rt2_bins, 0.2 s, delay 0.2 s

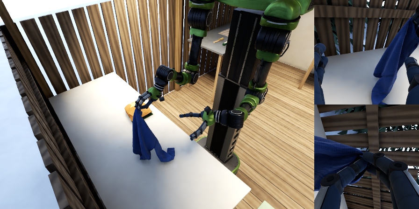R 641 -110 436, 96 3 -27, 27 0 96, 0, tips 0 -7 146, 12 2 147, -12 5 147. L 515 138 402, 90 -37 -22, -38 -92 1, 126, tips 0 75 146, 12 -74 146, -12 -74 147. Base. Camera 1004 590 1134, -43 -62 -66, -79 61 -5

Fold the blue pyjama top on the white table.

0 135 128 153 129 116 129 255 128 128 128 128 128 128 128 128 128 127 127 126 122 118 119 0 128 128 128 128 128 128 128 128 128 128 128 128
